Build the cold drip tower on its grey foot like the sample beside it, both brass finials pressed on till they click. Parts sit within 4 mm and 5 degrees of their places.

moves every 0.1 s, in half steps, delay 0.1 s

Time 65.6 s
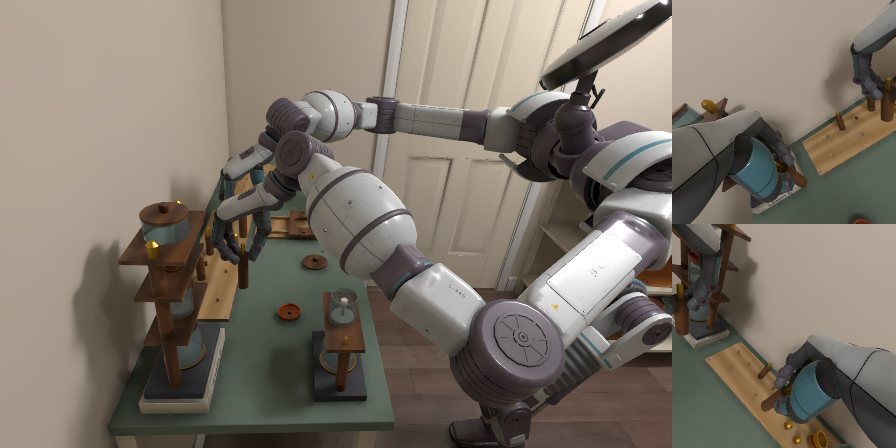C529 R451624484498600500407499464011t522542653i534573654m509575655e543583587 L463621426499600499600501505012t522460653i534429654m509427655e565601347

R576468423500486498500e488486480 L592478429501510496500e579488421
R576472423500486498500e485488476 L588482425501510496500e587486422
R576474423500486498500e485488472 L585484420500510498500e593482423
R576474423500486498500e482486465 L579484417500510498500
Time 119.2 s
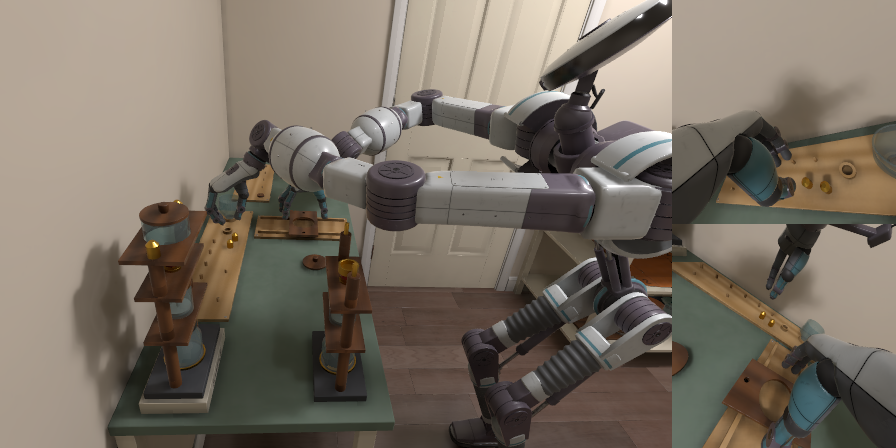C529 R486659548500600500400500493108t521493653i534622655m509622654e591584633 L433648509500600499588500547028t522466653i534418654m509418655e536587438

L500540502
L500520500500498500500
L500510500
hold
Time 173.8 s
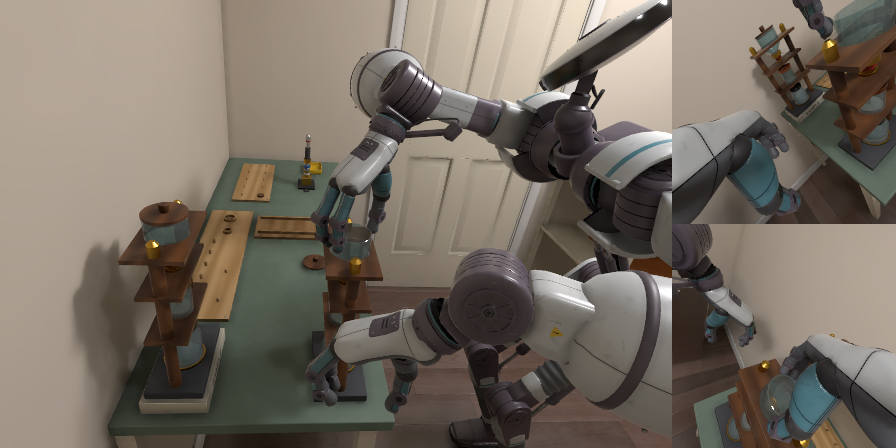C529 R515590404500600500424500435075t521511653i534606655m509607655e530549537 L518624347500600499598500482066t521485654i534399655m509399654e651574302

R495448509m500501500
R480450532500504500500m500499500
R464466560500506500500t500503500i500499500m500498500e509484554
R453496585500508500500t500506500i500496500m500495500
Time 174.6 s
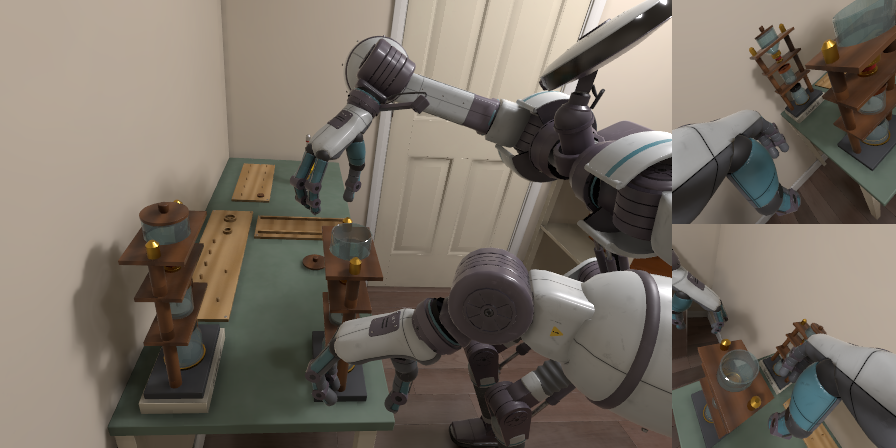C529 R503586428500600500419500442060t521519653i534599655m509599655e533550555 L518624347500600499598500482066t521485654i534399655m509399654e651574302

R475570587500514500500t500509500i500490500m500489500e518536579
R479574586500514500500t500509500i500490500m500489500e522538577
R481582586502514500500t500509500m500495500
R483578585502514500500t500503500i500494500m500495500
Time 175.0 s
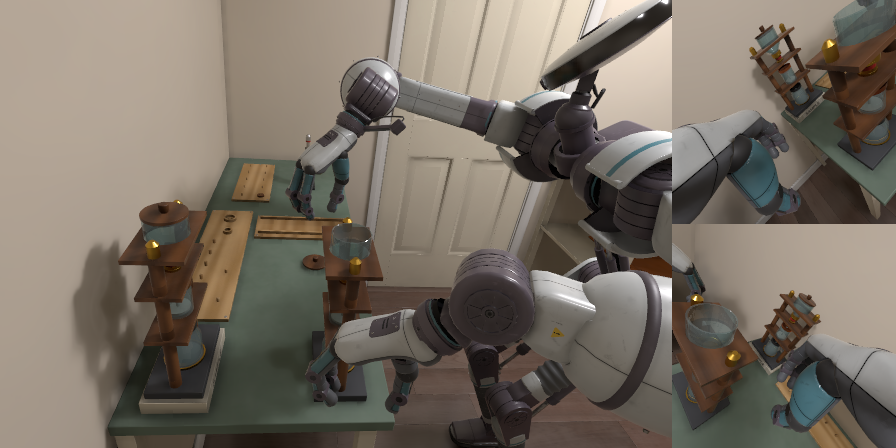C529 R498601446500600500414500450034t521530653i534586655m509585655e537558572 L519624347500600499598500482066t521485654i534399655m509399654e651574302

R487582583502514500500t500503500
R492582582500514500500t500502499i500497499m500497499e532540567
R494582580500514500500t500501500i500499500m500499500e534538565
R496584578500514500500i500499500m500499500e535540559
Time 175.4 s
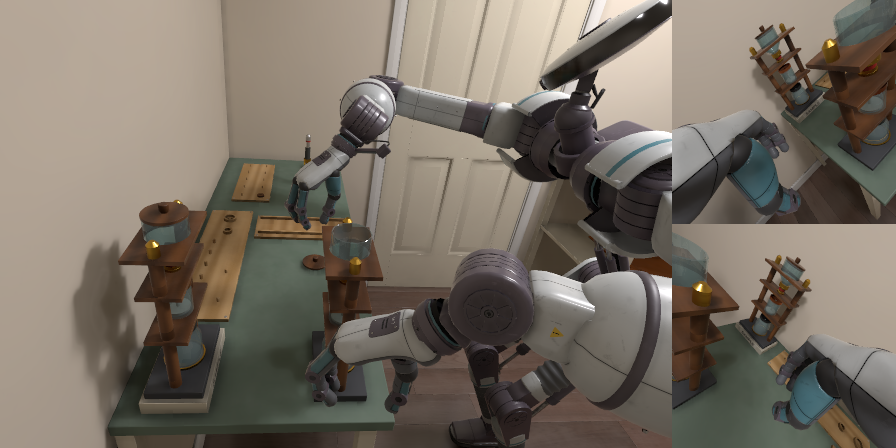C529 R496618463500600500409500459026t522535653i534581654m509581654e543567586 L518624347500600499598500482066t521485654i534399655m509399654e651574302

R500584579500514500500t500504499i500497499m500497499e537542557
R502586579502512500500t500501500i500499500m500499500e541542560
R504586577502510500500i500501500m500501500e543542558
R506586577500510500500e547540556
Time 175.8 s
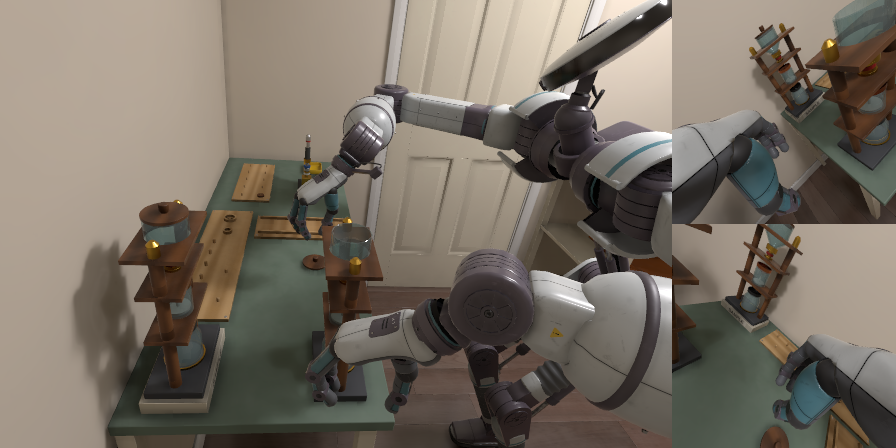C529 R496636479500600500406500467023t522536653i534579654m509580654e551576599 L518624347500600499598500482066t521485654i534399655m509399654e651574302

R509586574500510500500e547538554
R510578566e543532544
R510568552e536526535
R508550535
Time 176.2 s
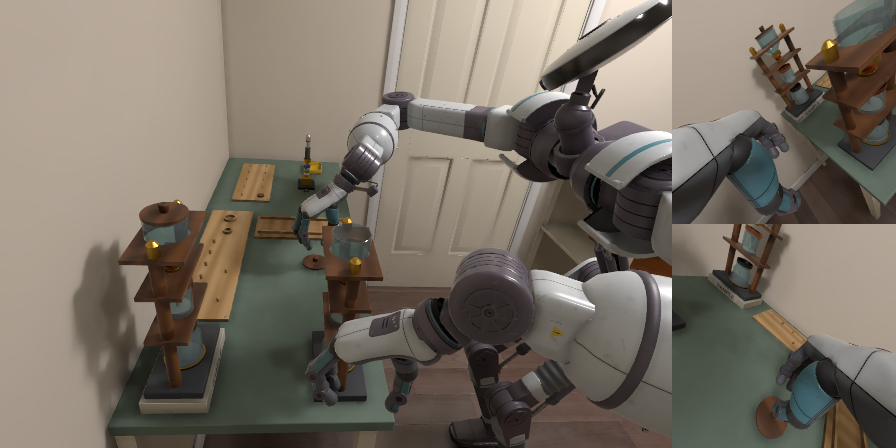C529 R498652494500600500404500472025t521535653i534581654m509581654e560584610 L518624347500600499598500482066t521485654i534399655m509399654e651574302

R504534519
R501518508
R500510502
hold
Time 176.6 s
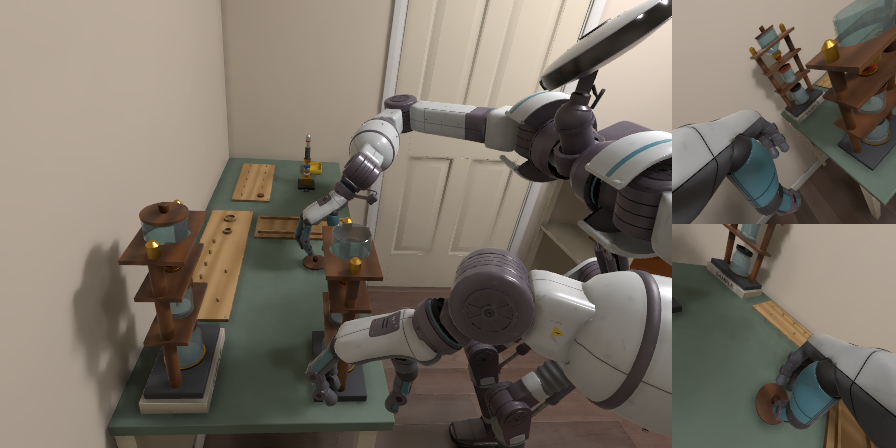C529 R499659498500600500404500472025t521535653i534581654m509581654e564587613 L518624347500600499598500482066t521485654i534399655m509399654e651574302

hold
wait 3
R502512502500502498500
R502524502
R502530502
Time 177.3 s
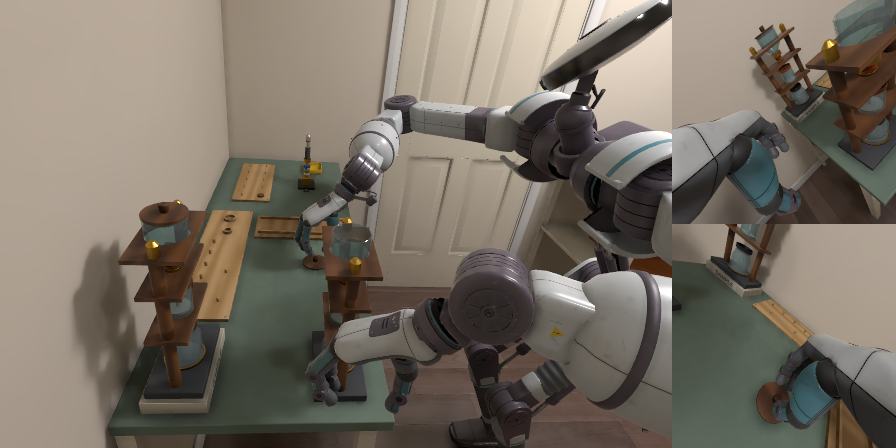C529 R499661498501600500404501473025t521535653i534581654m509581654e564587613 L519624347500600499598500482066t521485654i534399655m509399654e651574302

R500528500t500502500i500499500m500499500
R500524500t500505500i500496500m500495500
R500518500i500496500
R500510502t500504500i500495500m500495500
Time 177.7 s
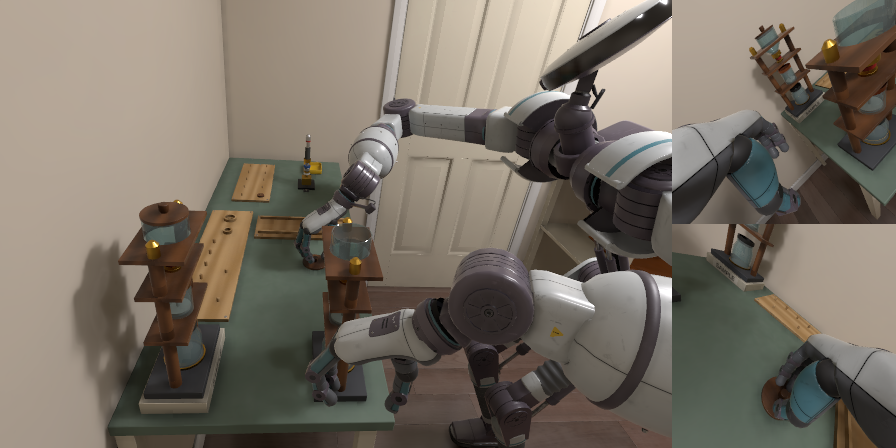C529 R499666498501600500404501473019t522538653i534578655m509578654e564591612 L518624347500600499598500482066t521485654i534399655m509399654e651574302

Rt500504500i500495500m500495500
R500502500t500504500i500495500m500495500
Rt500504500i500495500m500501500
Rt500504500i500495500
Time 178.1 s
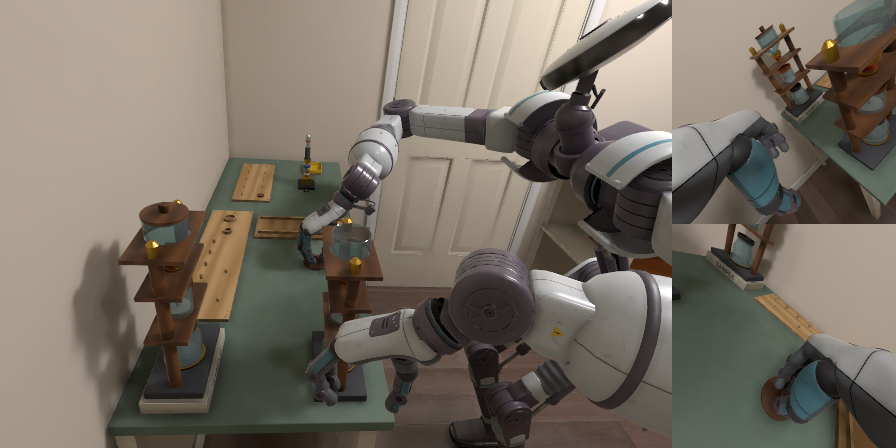C529 R499667498501600500404501473009t522543653i534572655m509573655e564591612 L519623347500600499598500482066t521485654i534399655m509399654e651574302

Rt500505500i500495500
Rt500505500i500499500
Rt500501500i499499500m500499500
R500502502t500504498i499497499m500496499
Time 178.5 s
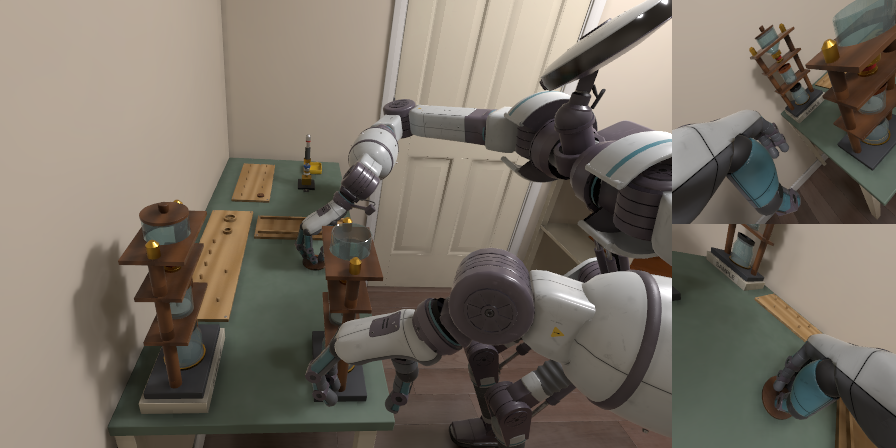C529 R499667498501600500404501473006t522546654i534569655m509577655e564591612 L519624347500600499598500482066t521485654i534399655m509399654e651574302

R500496502t501508497i499494498m499494498
R500486500t501511496i499493497m499494497e498484502
R503470494i499495498
R508456487t500509497i499497499m500495498
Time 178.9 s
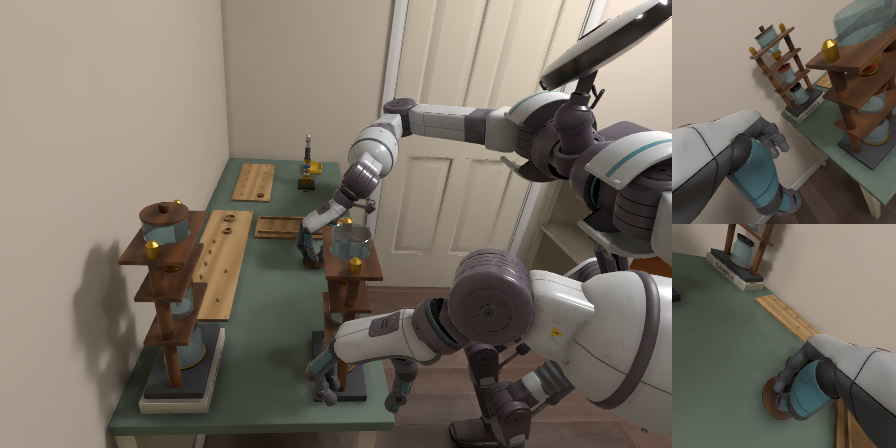C529 R499665498501600500404501473002t522548653i534565654m508575654e564590613 L518624347500600499598500482066t521485654i534399655m509399654e651574302

R515442478500496500500t500506498i500499500m500496499
R520428468500494500500
R523416459500492500500m500495498e478460481
R527408449500492500500t500507498i499498499
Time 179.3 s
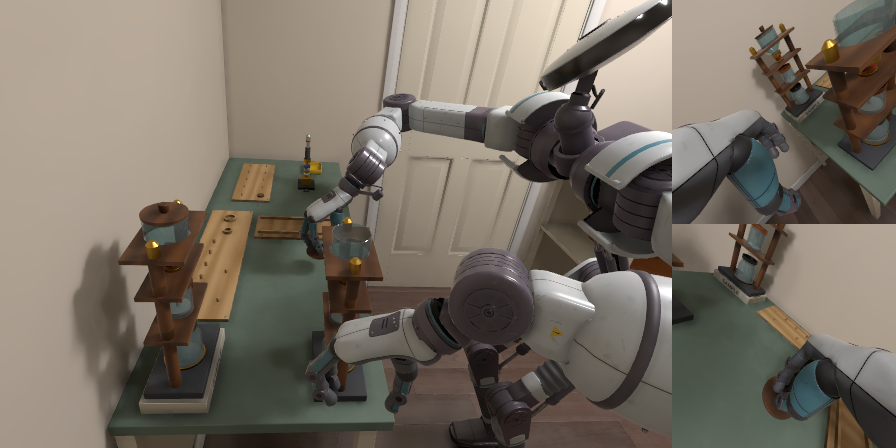C529 R502652493500600500404500470002t522548653i534566654m508575655e562586612 L518624347500600499598500482066t521485654i534399655m509399654e651574302

R527404443500490500500
R530406441500490498500e468456468
R528406439500488498500e466450463
R524406437500488500500t500506498i500499500e465450457
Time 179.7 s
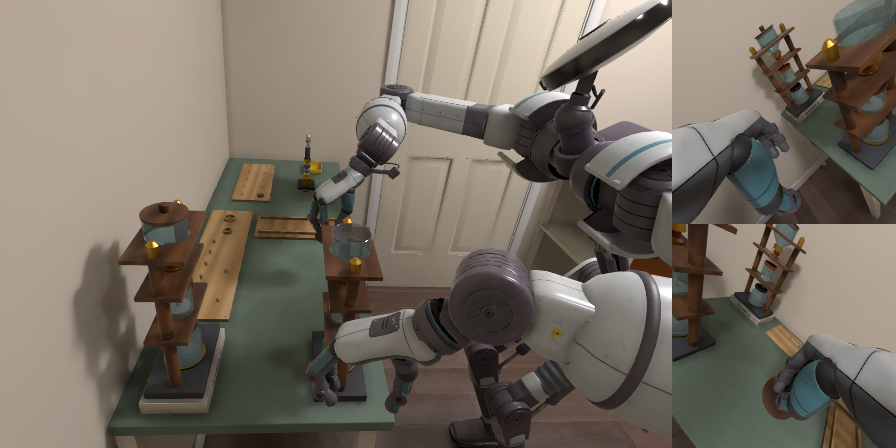C529 R508633481500600500407500464002t522548653i533565654m508575654e556577606 L518624347500600499598500482066t521485654i534399655m509399654e651574302

R522410436500488500500e466452453
R523412434500488498500e466450451
R521412432500486498500e466452447
R519412428500486500500e467450443
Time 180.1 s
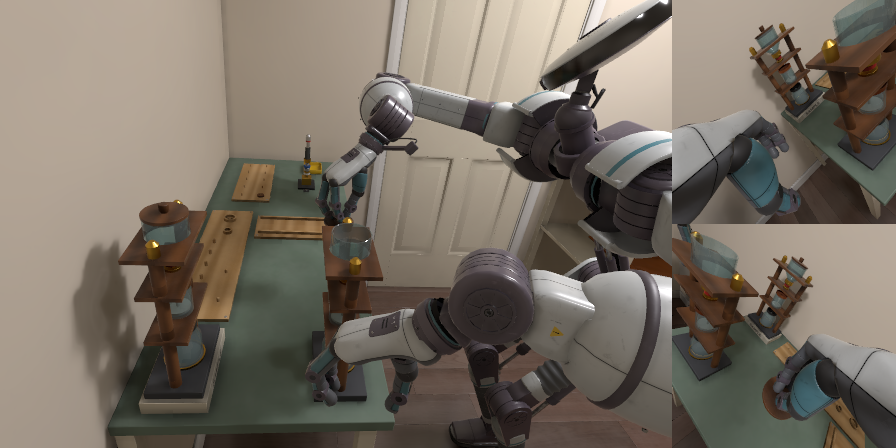C529 R513614468500600500410501456002t522548653i534566654m508575654e549566597 L518624347500600499598500482066t521485654i534399655m509399654e650574302

R518416426500488500500e466452435
R516416423500488500500e468452431
R514420421500486500500e471454428
R510422419498488500500e475452428
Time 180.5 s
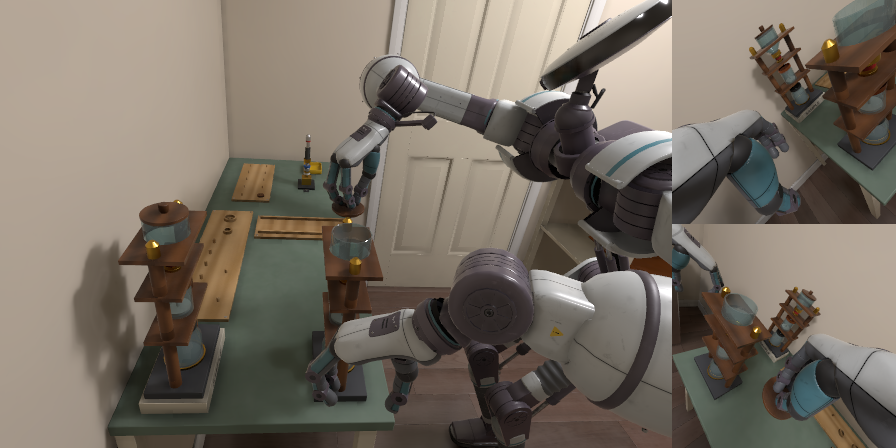C529 R516596452500600501415501447002t522548653i534566654m508575654e542556583 L518623347500600499598500482066t521485654i534399655m509399654e650574302

R509428416498488500500e476458422 L500502500
R507426412498488500500e478454417
R504436408500490500500
R500442403500490500500
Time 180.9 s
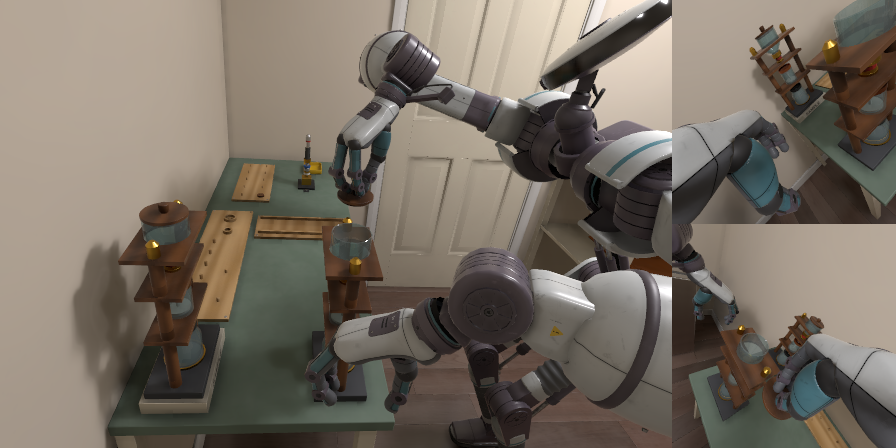C529 R518581435501600500420501440002t522548653i534566654m508575654e537546567 L518623347500600499598500482066t521485654i534399655m509399654e650574302

R495456397500490500500
R491472396498492500500e486480403
R488498408498496502500t499508497i499498499m500494497e490488418
R487520428t499509497m500493497
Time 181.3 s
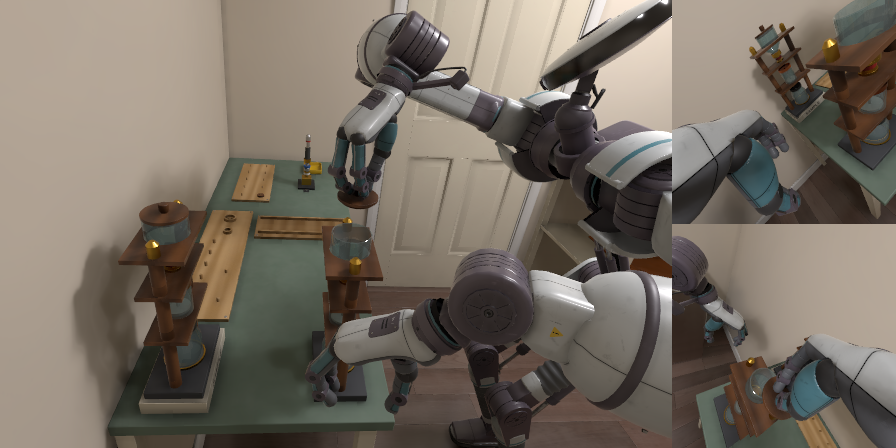C529 R517573413501600501424501435002t522548653i534566654m508575654e533541546 L518624347500600499598500482066t521485654i534399655m509399654e650574302

R491534457i499497499
R494532481i499498499
R499520496
R500510500t499506498i500499500m500495498
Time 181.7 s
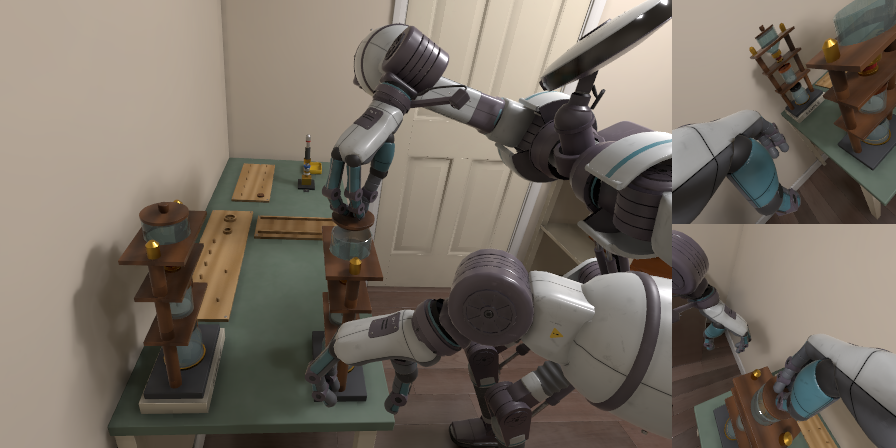C529 R515579405501600500424501435002t521548652i533565654m509575654e531542537 L518624347500600499598500482066t521485654i534399655m509399654e650574302

hold
Ri500499500
hold
hold
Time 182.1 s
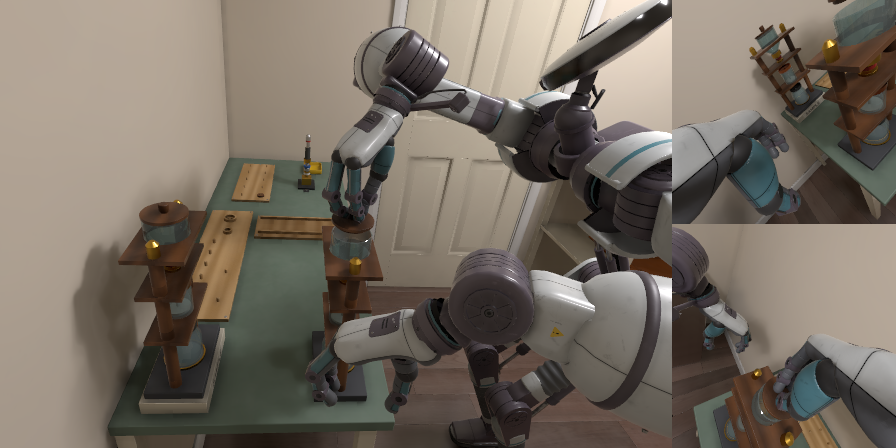C529 R515579405500600500424500435002t521548652i534565654m509575654e531543537 L518624347500600499598500482066t521485654i534399655m509399654e650574302

hold
R500512498
R502522496
R500526498
R500518500
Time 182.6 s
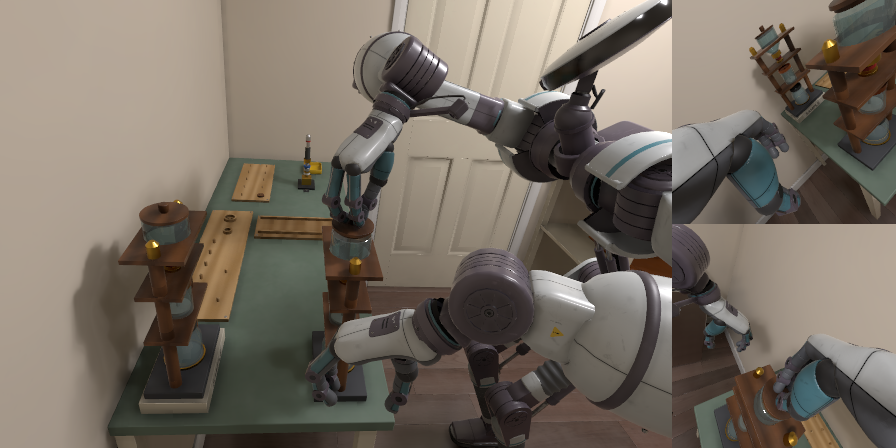C529 R515582405500600500424500435002t521548652i534565654m509575654e531544537 L518624347500600499598500482066t521485654i534399655m509399654e650574302

R500512500
R500508500
R500506500
R500504500
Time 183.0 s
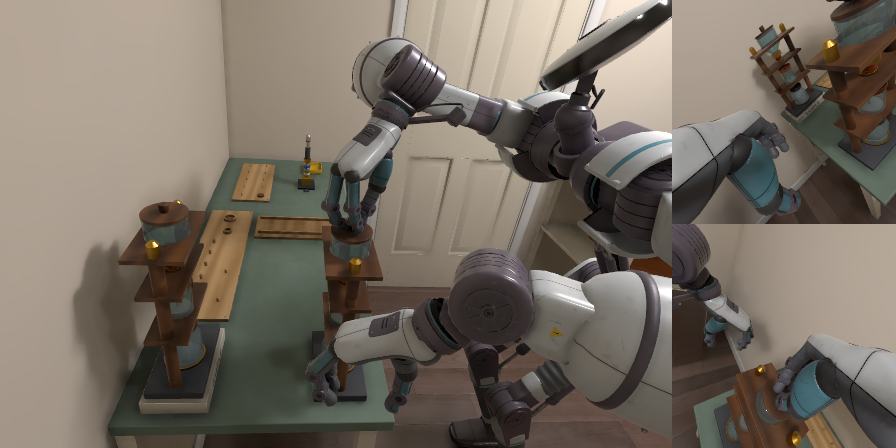C529 R515585405500600500424500435002t521548652i534565654m509575654e530546537 L518624347500600499598500482066t521485654i534399655m509399654e650574302

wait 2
Rt500504499m500496499
R500500500t500501500m500499500
Rt500499500i500501500m500501500
R500498500
Rt500499500i500502500
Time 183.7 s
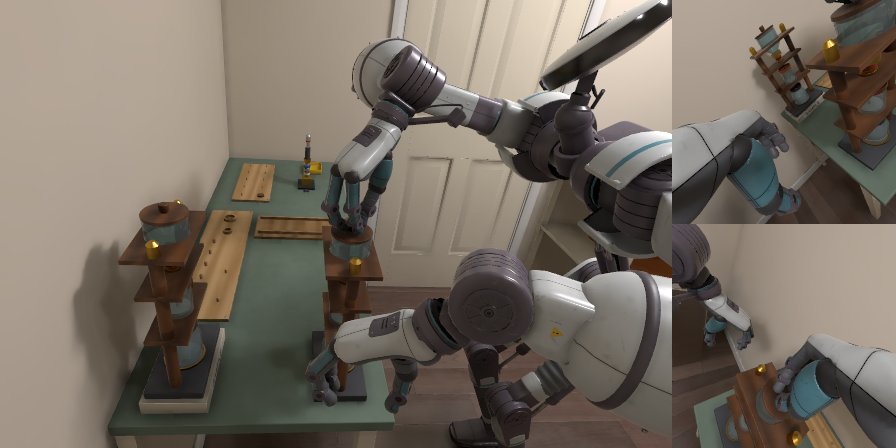C529 R515585405500600500424500435004t521546653i534565654m509576655e530546537 L518624347500600499598500482066t521485654i534399655m509399654e650574302

R500498500i500502500m500501500
R500492500t500497500i500504500m500503500
R502482500t500492499i500510500m500507499e504484501
R504462501t500493500i500511500e506474499
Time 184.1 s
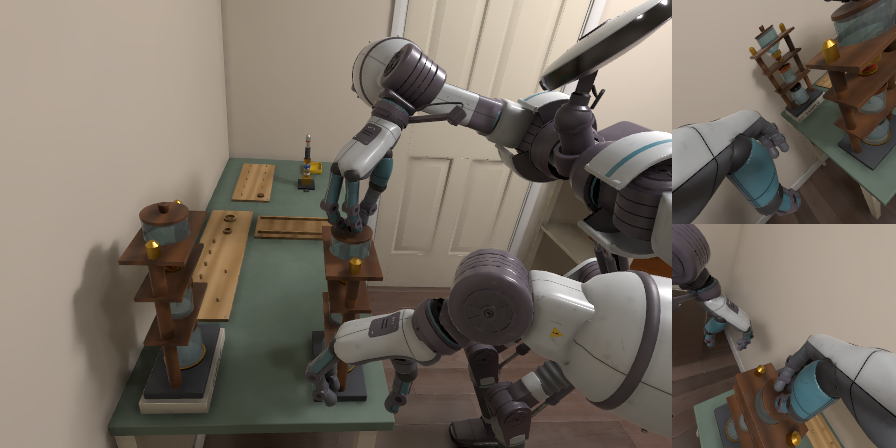C529 R515584405500600500424500435010t521544653i534569654m509579654e530546537 L518624347500600499598500482066t521485654i534399655m509399654e650574302

R510446503m500502500e508468499
R533436512i500503501m500499501e511462507
R558436522t501496501i500504501m500501501e514458516
R581442531t501493500i500507500m500505500e515458522
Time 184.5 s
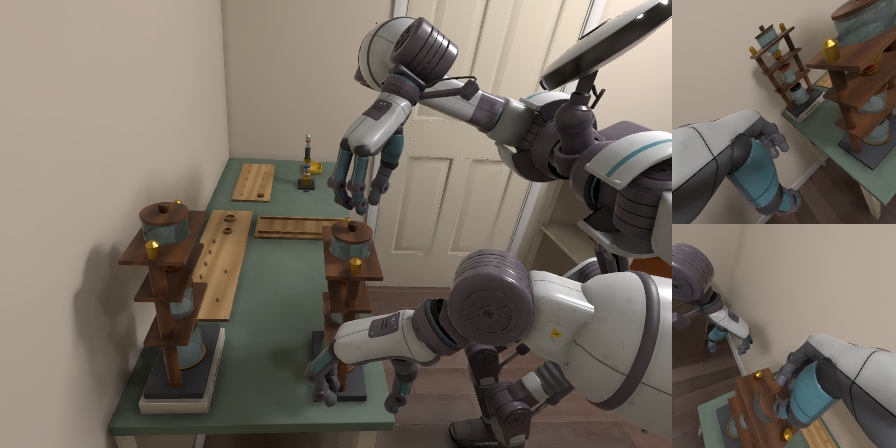C529 R519573406500600500424500435023t521538653i534579655m509582655e532540537 L518624347500600499598500482066t521485654i534399655m509399654e650574302

R590456536t500490500i500509500m500509500e516462520
R584476533t500489500i500510500m500510500e511474522
R569494525t500489500i500511500m500511500e508482513
R546512516t500489500i500511500m500511500
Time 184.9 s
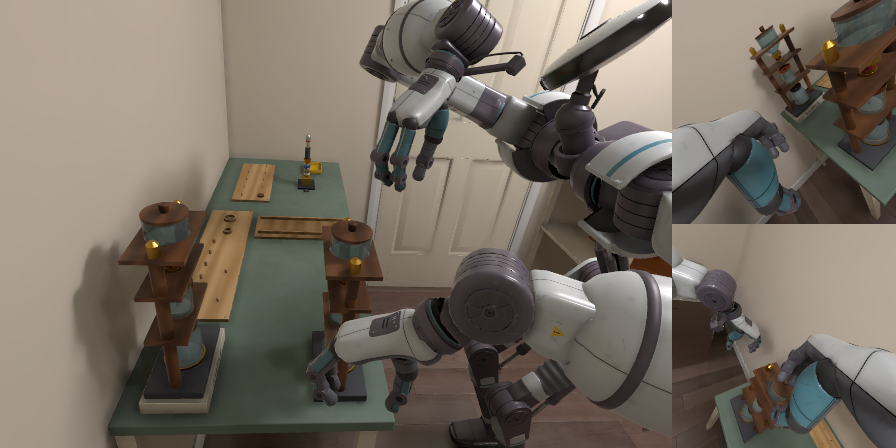C529 R537565413499600500424499435045t521526653i534590655m509593655e535532542 L519623347500600499598500482066t521485654i534399655m509399654e650574302

R525518509t500489500i500511500m500511500
R509514505t500489500i500510500m500510500
Rt500490500i500509500m500508500
R500502500m500504500
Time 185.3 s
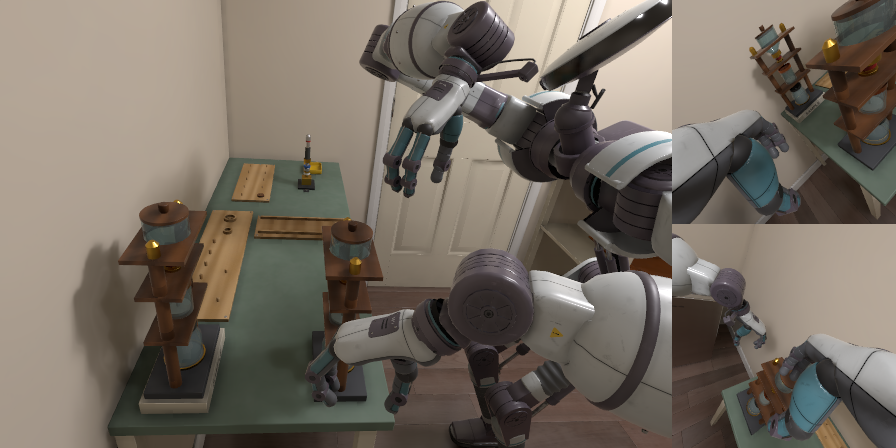C529 R542567415500600500424500435073t521512653i534604655m509607655e535532543 L518624347500600499598500482066t521485654i534399655m509399654e650574302

Rm500501500
Rm500499500
hold
hold
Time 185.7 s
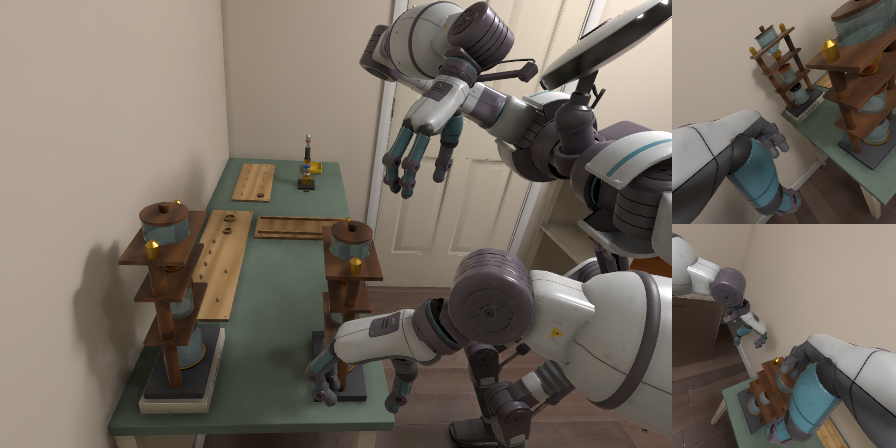C529 R542568414500600500424500435080t521508653i534608655m509609655e535532543 L518624347500600499598500482066t521485654i534399655m509399654e650574302

hold
hold
hold
hold
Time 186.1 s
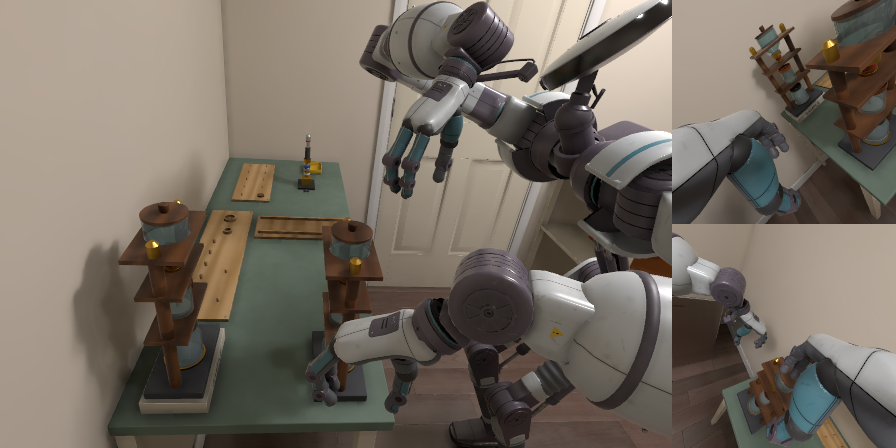C529 R542568415500600500424500435080t521507653i534608655m509608655e535532543 L518624347500600499598500482066t521485654i534399655m509399654e650574302

done
